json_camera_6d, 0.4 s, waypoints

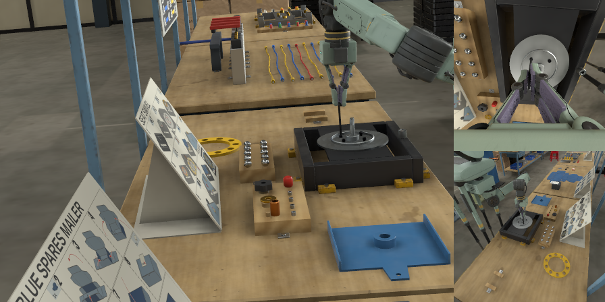R 285 -133 1851, 6 96 28, 100 -7 2, 4. Base. Camera 614, -9 -95 -29
{"arm": {"position": [0.285, -0.133, 1.851], "rotation": [-0.040, -0.276, 0.960, 0.997, -0.071, 0.021], "gripper": 0.004}, "base": [0.000, 0.000, 0.000]}

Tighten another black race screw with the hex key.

{"arm": {"position": [0.284, -0.134, 1.852], "rotation": [0.116, -0.286, 0.951, 0.991, -0.024, -0.128], "gripper": 0.000}, "base": [0.000, 0.000, 0.000]}
